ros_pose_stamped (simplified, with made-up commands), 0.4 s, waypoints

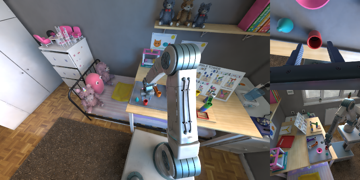R 463 188 94, -1 -1 -100, 30 -95 1, 55. Base. Camera -2 170 783, 61 16 -78, 25 -97 0
pose: {position: {x: 0.4629, y: 0.1876, z: 0.0945}, orientation: {x: 0.988, y: 0.152, z: -0.004, w: 0.006}}
gripper: {position: 0.0551}
base: {forward: 0.0000, left: 0.0000, turn_left: 0.000}

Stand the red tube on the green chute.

pose: {position: {x: 0.4621, y: 0.1885, z: 0.0444}, orientation: {x: 0.988, y: 0.152, z: 0.000, w: 0.000}}
base: {forward: -0.0001, left: 0.0000, turn_left: 0.000}
